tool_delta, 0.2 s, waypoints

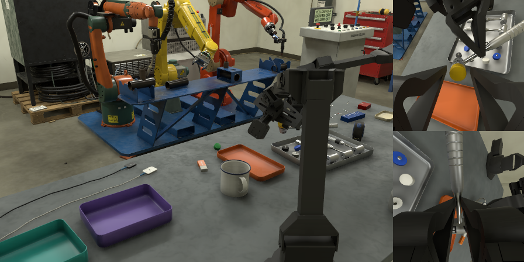R 327 441 1088, -18 67 -72, -30 -73 -61, 7. L 273 424 1073, 32 69 65, 71 28 -64, 37. Camera 582, 0 39 92, 100 -1 0

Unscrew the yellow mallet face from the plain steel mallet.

R500500500500500500493 L499501500499500551500
